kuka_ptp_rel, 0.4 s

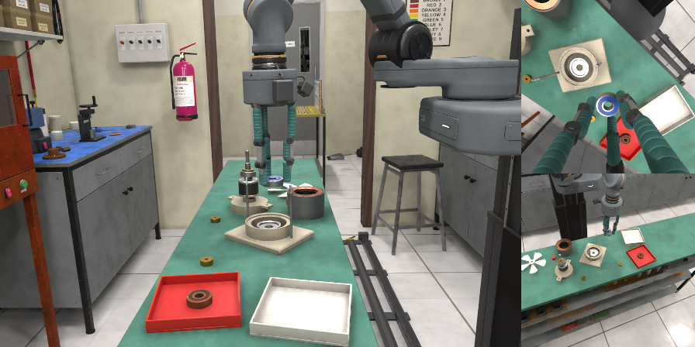R joints 24 -55 28 119 -10 39 -62, 480 100 1031, 0 0 -100, -99 12 0, 40. Torso joints 885. Base. Camera 458 898 1232, 5 -97 -24, -100 -5 -3

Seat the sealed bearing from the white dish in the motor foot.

PTP_REL {A1 7.19, A2 3.71, A3 -0.57, A4 1.44, A5 0.12, A6 -1.09, A7 -10.45}
GRIP(30.4)
